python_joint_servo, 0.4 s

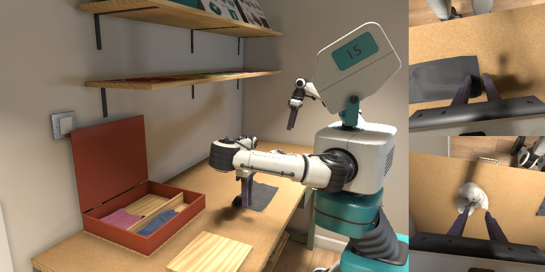R joints 111 65 -82 67 89 -108 -7, 497 -518 222, 18 2 -98, -16 99 0, 50. L joints 101 37 -101 114 96 -80 86, 396 119 27, 0 -3 -100, -18 98 -3, 35. Torso joints 255. Base. Camera -179 1092 596, 62 -75 -25, -77 -63 -1
right.servo_j([1.940, 1.140, -1.436, 1.176, 1.551, -1.887, -0.118])
right.gripper.move(0.050)
left.servo_j([1.759, 0.645, -1.767, 1.998, 1.682, -1.402, 1.507])
left.gripper.move(0.035)
torso.move(0.255)
base.move(0.000, 0.000, 0.000)

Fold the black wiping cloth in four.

right.servo_j([1.940, 1.140, -1.436, 1.176, 1.552, -1.886, -0.118])
left.servo_j([1.747, 0.647, -1.774, 2.001, 1.666, -1.391, 1.510])
